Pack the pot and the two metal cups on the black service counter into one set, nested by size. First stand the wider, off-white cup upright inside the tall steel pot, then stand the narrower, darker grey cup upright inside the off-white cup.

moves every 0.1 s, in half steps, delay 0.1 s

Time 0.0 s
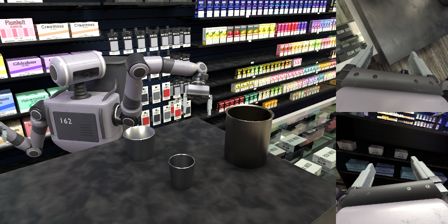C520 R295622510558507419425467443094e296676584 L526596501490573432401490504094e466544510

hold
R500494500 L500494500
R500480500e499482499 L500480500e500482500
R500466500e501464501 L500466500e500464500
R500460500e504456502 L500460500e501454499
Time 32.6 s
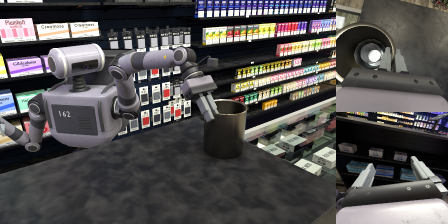C520 R295614510558507419425467443094e296667584 L530567425537575445417501445012e452542496

L526502443
L523502448
L518502461
L512502472499500501524
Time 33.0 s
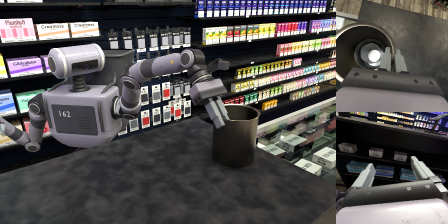C520 R295614510558507419425467443094e296667584 L536567412537575445417500445012e464549489

hold
L503502494
hold
hold
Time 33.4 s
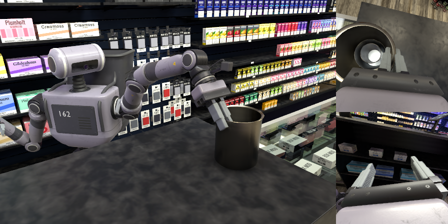C520 R295614510558507419425467443094e296667584 L537567410537575445417500445014e469553487

hold
hold
hold
L500500500
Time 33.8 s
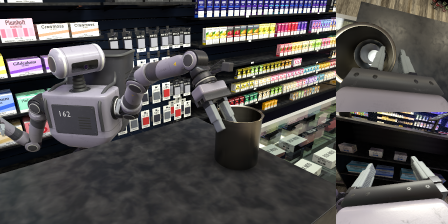C520 R295614510558507419425467443094e296667584 L537568409536575444417500445036e469553487

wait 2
L488476517
L476454536500500500540
L461436555499500499540
L452436566501500499540
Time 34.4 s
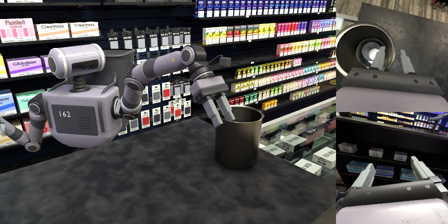C520 R295613510558507419425467443094e296667584 L535563413536574444417499445036e466549490

L444450572501500499540
L444468572500500500540e423456552
L456480555501500501537
L473488533
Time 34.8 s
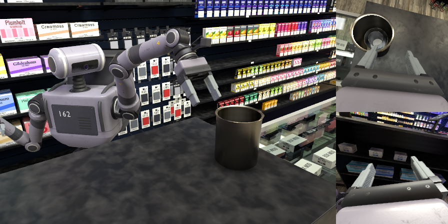C520 R295614510558507419425467443094e296667584 L523553427537574444417500445076e451539499

L490498512
hold
hold
hold
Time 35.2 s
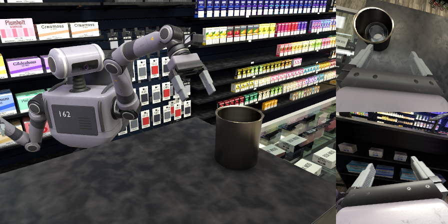C520 R295614510558507419425467443094e296667584 L520551432537575444417500445093e446538502

hold
L500500500
hold
hold
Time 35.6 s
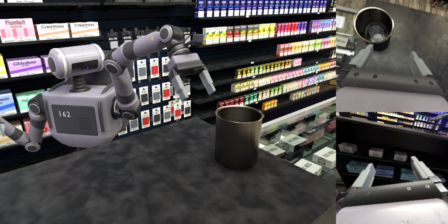C520 R295614510558507419425467443094e296667584 L520551432537575444417500445093e447538502

L500500500
hold
hold
hold
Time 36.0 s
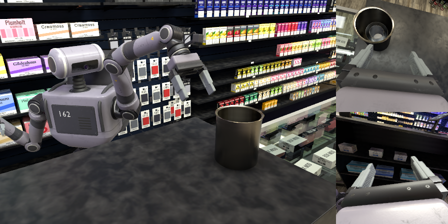C520 R295614510558507419425467443094e296667584 L520551432537575444417500445093e447538502

hold
hold
hold
hold
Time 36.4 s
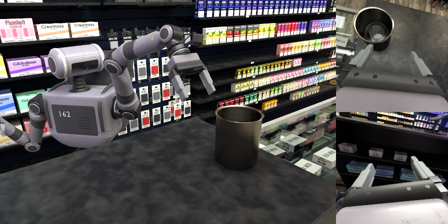C520 R295614510558507419425467443094e296667584 L520551432537575444417500445093e447538502

done
